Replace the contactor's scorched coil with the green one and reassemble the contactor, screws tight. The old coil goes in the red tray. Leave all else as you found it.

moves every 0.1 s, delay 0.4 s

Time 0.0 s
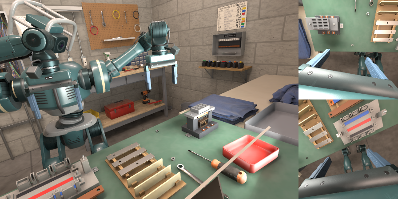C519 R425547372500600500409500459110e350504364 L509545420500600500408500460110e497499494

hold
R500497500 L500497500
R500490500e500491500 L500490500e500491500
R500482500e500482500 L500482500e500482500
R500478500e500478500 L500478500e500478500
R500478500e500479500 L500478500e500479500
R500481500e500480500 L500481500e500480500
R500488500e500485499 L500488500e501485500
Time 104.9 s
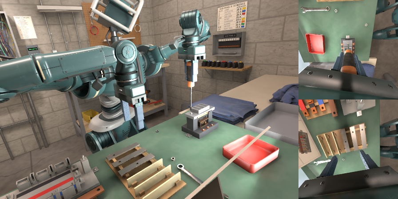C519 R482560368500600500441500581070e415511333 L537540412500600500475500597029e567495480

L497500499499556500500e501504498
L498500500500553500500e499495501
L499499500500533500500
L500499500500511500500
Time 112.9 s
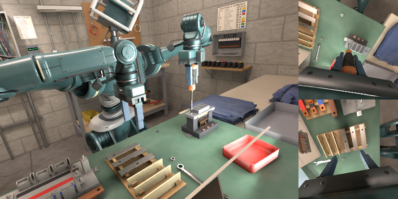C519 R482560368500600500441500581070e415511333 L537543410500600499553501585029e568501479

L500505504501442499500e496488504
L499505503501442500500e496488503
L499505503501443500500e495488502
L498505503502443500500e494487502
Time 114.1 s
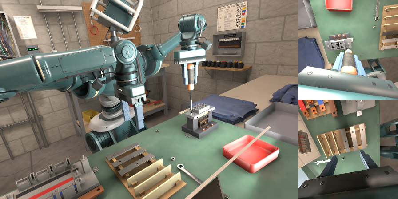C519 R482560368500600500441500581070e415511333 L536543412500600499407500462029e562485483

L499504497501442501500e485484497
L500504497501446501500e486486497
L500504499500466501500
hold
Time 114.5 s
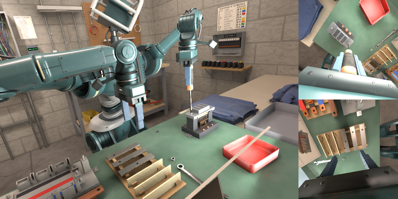C519 R482560368500600500441500581070e415511333 L535543411500600500479500402029e555476482

hold
hold
L499498500
L499492500501504500500
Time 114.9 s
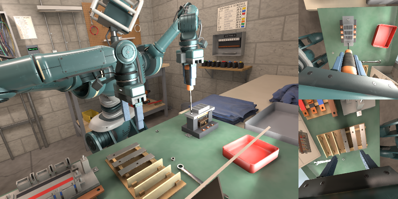C519 R482560368500600500441500581070e415511333 L535543410500600500540500408029e551472482

L499491502500524500500
L499496503500545501500e512511503
L501500504500554500500e514514501
L501500504500557500500e514516501
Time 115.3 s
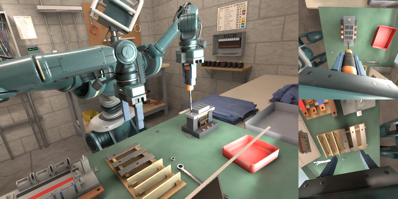C519 R482560368500600500441500581070e415511333 L535542410500600500540500408029e551472482

L501499503500557500500e513516501
L502499503500556500500
L503499502500556500500
L503500502500557500500e509515499
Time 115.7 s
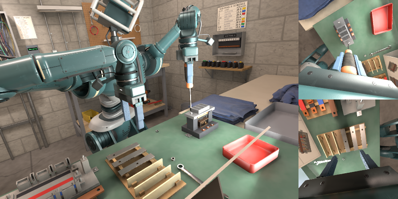C519 R482560368500600500441500581070e415511333 L535540412500600500473500404029e557478483

L503500501500557499500
L503499501500557499500
L503499500500557500500e507513498
L503500499500557500500
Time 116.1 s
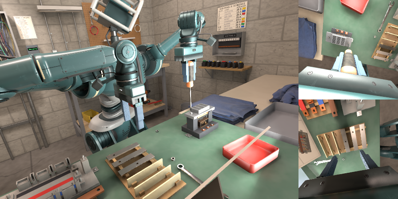C519 R482560368500600500441500581070e415511333 L536540413500600500409500458029e562485483

L503500498500557500500
L502500497500557500500e504512496
L501499497500556500500
L500499497500556500500
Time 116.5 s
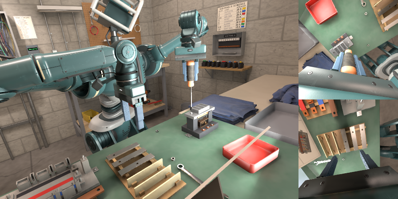C519 R482560368500600500441500581070e415510333 L537540413500600500410500543029e566492482

L500500497500557500500e503511495
L500500497500557500500
L499499498499557500500
L498499498499557500500e501508495
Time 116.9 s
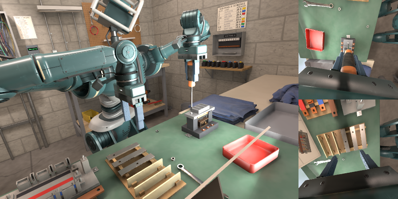C519 R482560368500600500441500581070e415511333 L538539412500600500475500597029e567498480

L497499498500557500500e498496498
L497499499500553500500
L498499499500533500500e499500498
L499500500500511500500
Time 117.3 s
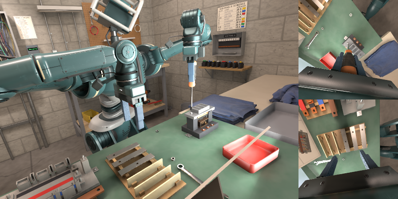C519 R482560368500600500441500581070e415510333 L538539411500600499558501581029e568502477

hold
L500500500
L501501499
L501507498
